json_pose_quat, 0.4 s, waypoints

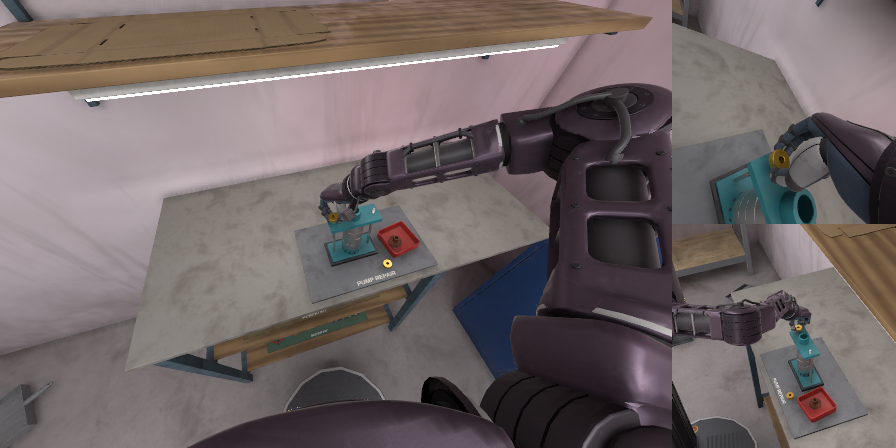R 491 -49 1092, 0 -1 -100, 72 69 0, 19, tips 11 23 104, 21 54 105, 5 56 105, -8 33 50, -18 33 46. Base. Head -7 52. Camera 128 -11 1525, 62 -7 -78, -12 -99 0
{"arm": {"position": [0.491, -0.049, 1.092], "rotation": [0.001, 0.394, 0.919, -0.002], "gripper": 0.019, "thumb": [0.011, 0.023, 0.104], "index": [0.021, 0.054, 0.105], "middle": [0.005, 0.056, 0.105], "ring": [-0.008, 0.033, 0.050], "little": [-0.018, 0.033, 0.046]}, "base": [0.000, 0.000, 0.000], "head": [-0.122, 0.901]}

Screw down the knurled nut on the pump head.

{"arm": {"position": [0.491, -0.048, 1.093], "rotation": [-0.001, 0.726, 0.687, -0.001], "gripper": 0.004, "thumb": [0.015, 0.036, 0.100], "index": [0.019, 0.047, 0.103], "middle": [0.005, 0.049, 0.102], "ring": [-0.008, 0.034, 0.048], "little": [-0.017, 0.033, 0.044]}}
